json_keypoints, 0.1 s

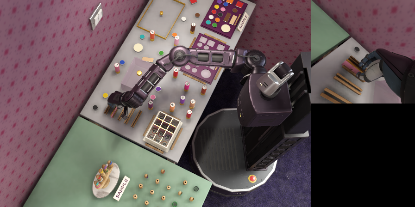R 667 -90 47, 0 0 -100, 87 -50 0, 15, tips 12 25 104, 20 54 105, 5 53 105, -8 33 56, -18 33 50. Base. Camera 540 567 1801, -3 -35 -94, -100 5 2
{"arm": {"points": [666.2, -90.1, 166.6, 651.2, -80.8, 46.5, 681.9, -98.6, 46.6], "thumb": [12.4, 25.3, 104.3], "index": [19.7, 53.7, 105.1], "middle": [5.0, 53.0, 105.4], "ring": [-8.1, 33.4, 55.8], "little": [-17.8, 32.6, 49.8]}, "base": [0.0, 0.0, 0.000]}

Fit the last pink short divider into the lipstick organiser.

{"arm": {"points": [666.4, -90.1, 159.8, 655.0, -82.8, 39.7, 678.8, -96.5, 39.8], "thumb": [12.4, 28.8, 104.2], "index": [20.4, 50.4, 105.0], "middle": [5.0, 48.0, 105.4], "ring": [-8.2, 33.3, 55.8], "little": [-18.4, 33.4, 49.3]}, "base": [0.1, 0.0, 0.000]}
